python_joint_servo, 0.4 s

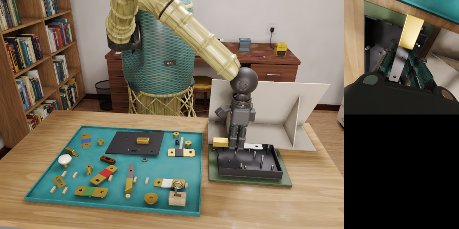R joints 124 0 41 90 136 51 168, 750 110 88, 0 0 -100, -94 35 0, 30. Torso joints 623. Base. Camera 1492 -305 641, -85 21 -48, 24 97 0
arm.servo_j([2.168, 0.008, 0.709, 1.579, 2.370, 0.893, 2.925])
arm.gripper.move(0.030)
torso.move(0.623)
base.move(0.000, 0.000, 0.000)

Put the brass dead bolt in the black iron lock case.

arm.servo_j([2.141, -0.003, 0.693, 1.579, 2.354, 0.862, 2.932])
arm.gripper.move(0.001)
